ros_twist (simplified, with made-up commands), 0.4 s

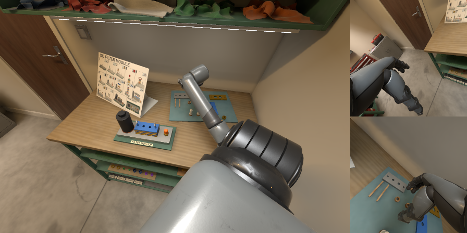R 460 -604 113, 0 1 -100, 62 -79 -1, 67, tips 17 5 124, 27 88 125, 6 88 125, -13 40 66. L 542 272 254, 0 0 -100, -100 0 0, 96, tips 17 13 122, 29 -106 123, 6 -107 125, -18 -107 121. Base. Head -48 48. Camera 103 -59 623, 45 -50 -74, -74 -67 0

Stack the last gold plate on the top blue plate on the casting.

right_twist: {linear: {x: -0.080, y: -0.219, z: -0.023}, angular: {x: 0.00, y: -0.01, z: 0.06}}
right_gripper: {position: 0.067}
right_thumb: {thumb_x: 0.000, thumb_y: 0.000, thumb_z: 0.000}
right_index: {index_x: 0.000, index_y: 0.000, index_z: 0.000}
right_middle: {middle_x: 0.000, middle_y: 0.000, middle_z: 0.000}
right_ring: {ring_x: 0.000, ring_y: 0.000, ring_z: 0.000}
left_twist: {linear: {x: 0.000, y: 0.000, z: 0.000}, angular: {x: 0.00, y: 0.00, z: 0.00}}
left_gripper: {position: 0.096}
left_thumb: {thumb_x: 0.000, thumb_y: 0.000, thumb_z: 0.000}
left_index: {index_x: 0.000, index_y: 0.000, index_z: 0.000}
left_middle: {middle_x: 0.000, middle_y: 0.000, middle_z: 0.000}
left_ring: {ring_x: 0.000, ring_y: 0.000, ring_z: 0.000}
cmd_vel: {linear: {x: 0.000, y: 0.000}, angular: {z: 0.000}}
head: {pan: 0.00, tilt: 0.00}
